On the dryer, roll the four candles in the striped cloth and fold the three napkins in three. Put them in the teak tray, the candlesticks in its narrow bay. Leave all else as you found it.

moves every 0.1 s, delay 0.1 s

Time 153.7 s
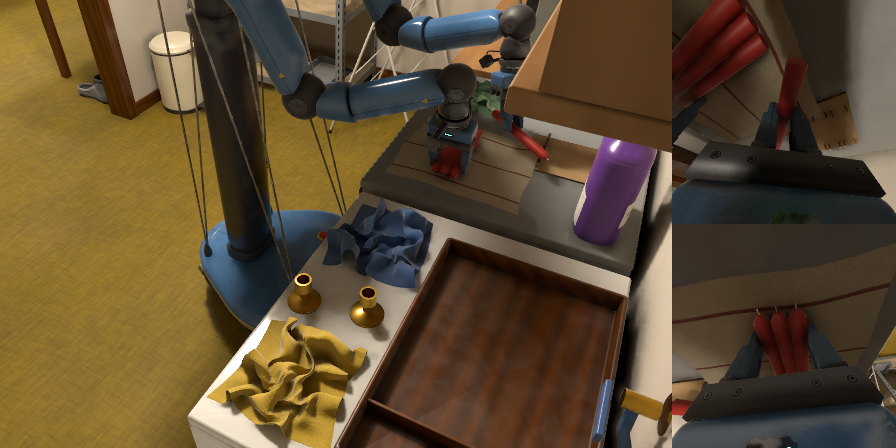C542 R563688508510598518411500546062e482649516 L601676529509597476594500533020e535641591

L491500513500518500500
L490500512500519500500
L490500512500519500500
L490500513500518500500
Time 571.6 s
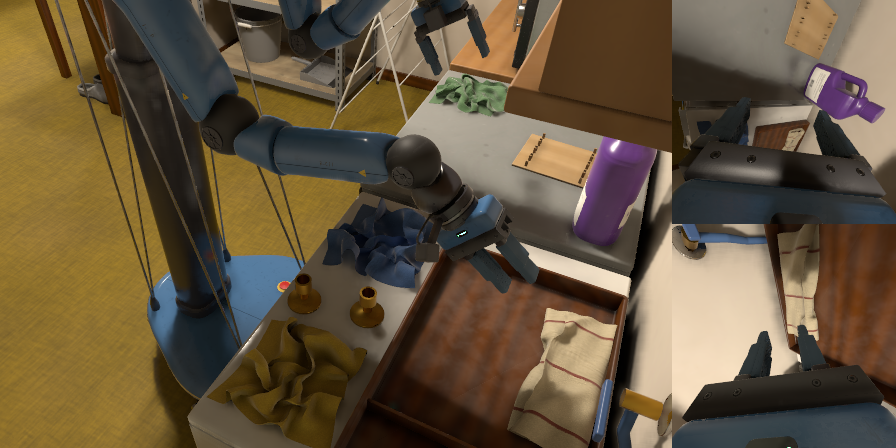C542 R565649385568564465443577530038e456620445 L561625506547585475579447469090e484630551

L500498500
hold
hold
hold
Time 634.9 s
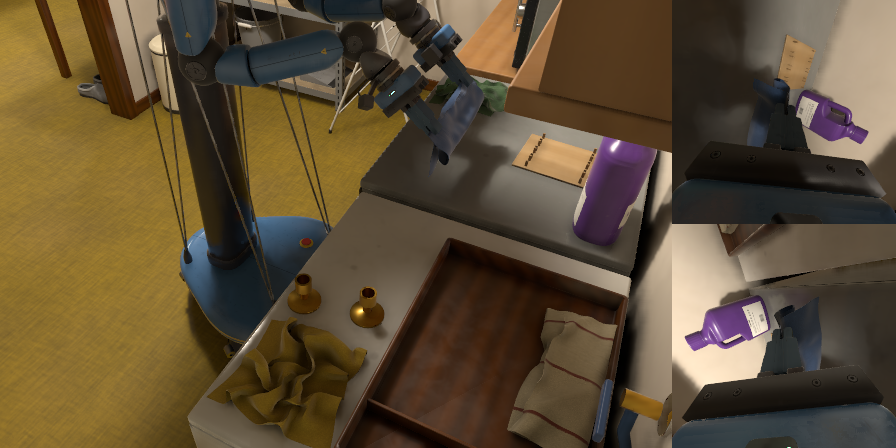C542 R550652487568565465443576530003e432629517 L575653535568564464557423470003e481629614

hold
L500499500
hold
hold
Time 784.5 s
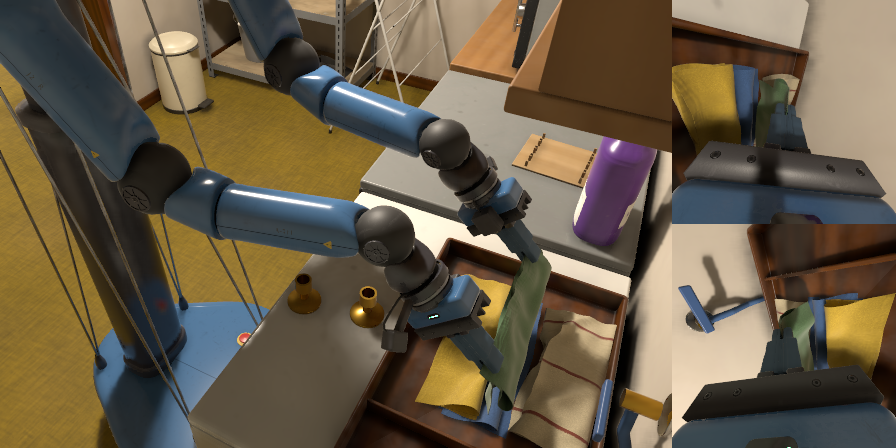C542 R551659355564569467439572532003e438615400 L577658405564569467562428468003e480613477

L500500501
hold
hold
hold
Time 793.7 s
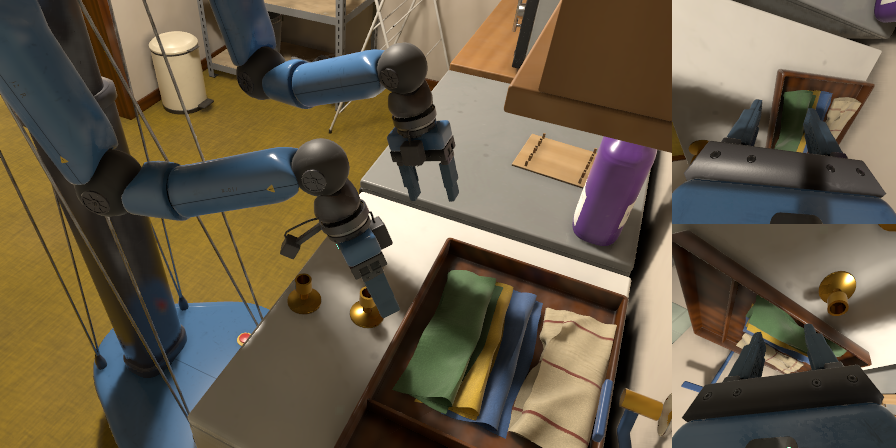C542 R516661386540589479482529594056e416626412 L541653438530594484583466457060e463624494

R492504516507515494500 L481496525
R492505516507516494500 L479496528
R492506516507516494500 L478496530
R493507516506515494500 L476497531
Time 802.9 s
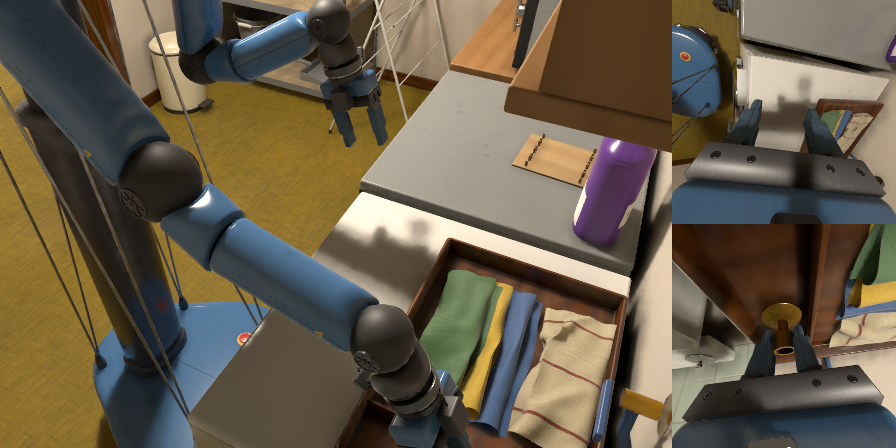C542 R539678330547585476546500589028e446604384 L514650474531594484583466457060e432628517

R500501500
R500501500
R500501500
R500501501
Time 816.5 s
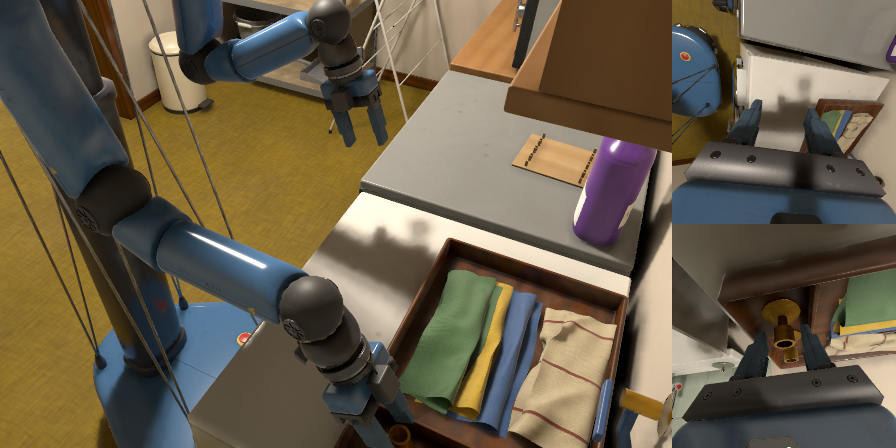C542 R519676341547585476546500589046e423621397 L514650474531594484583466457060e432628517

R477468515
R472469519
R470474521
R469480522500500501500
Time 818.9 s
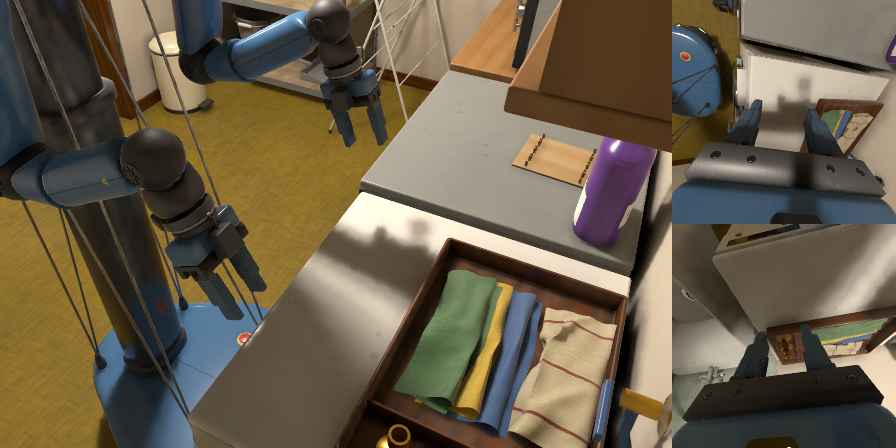C542 R468650375542588478547500589046e378628423 L514650474531594484583466457060e432628517

hold
hold
hold
hold
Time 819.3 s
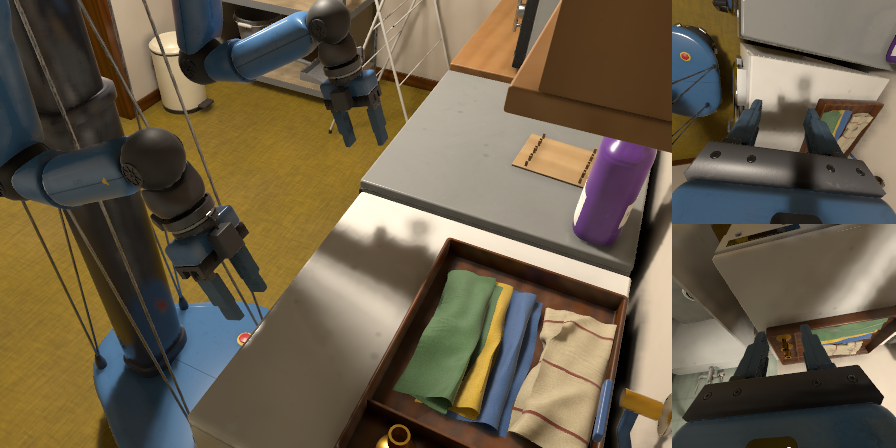C542 R468650375542588478547500589046e378628423 L514650474531594484583466457060e432628517

done
